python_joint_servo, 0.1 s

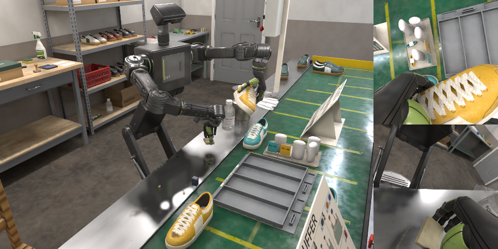R joints 74 19 -97 78 115 -76 -100, 394 -18 70, 2 3 -100, -87 49 0, 49, tips 15 15 124, 21 80 126, 4 80 125, -13 71 121, -27 76 109. L joints 97 18 -80 59 94 -103 87, 553 75 326, -46 -47 -75, -54 -52 66, 74, tips 15 -1 124, 20 -90 125, 4 -89 125, -12 -90 122, -27 -88 109. Torso joints 427. Base. Camera 1360 -1074 837, -66 61 -43, 68 73 -1
right.servo_j([1.285, 0.325, -1.689, 1.356, 2.007, -1.324, -1.743])
right.gripper.move(0.049)
right.move_thumb(0.015, 0.015, 0.124)
right.move_index(0.021, 0.080, 0.126)
right.move_middle(0.004, 0.080, 0.125)
right.move_ring(-0.013, 0.071, 0.121)
right.move_little(-0.027, 0.076, 0.109)
left.servo_j([1.689, 0.310, -1.396, 1.031, 1.634, -1.795, 1.525])
left.gripper.move(0.074)
left.move_thumb(0.015, -0.001, 0.124)
left.move_index(0.020, -0.090, 0.125)
left.move_middle(0.004, -0.089, 0.125)
left.move_ring(-0.012, -0.090, 0.122)
left.move_little(-0.027, -0.088, 0.109)
torso.move(0.427)
base.move(0.000, 0.000, 0.000)

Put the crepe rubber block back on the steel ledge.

right.servo_j([1.282, 0.305, -1.691, 1.341, 2.000, -1.350, -1.792])
right.gripper.move(0.034)
right.move_thumb(0.016, 0.039, 0.119)
right.move_index(0.021, 0.066, 0.124)
right.move_middle(0.004, 0.069, 0.123)
right.move_ring(-0.012, 0.070, 0.121)
left.gripper.move(0.059)
left.move_thumb(0.015, -0.047, 0.117)
left.move_index(0.020, -0.064, 0.122)
left.move_middle(0.005, -0.076, 0.124)
left.move_ring(-0.012, -0.083, 0.122)
left.move_little(-0.027, -0.085, 0.110)
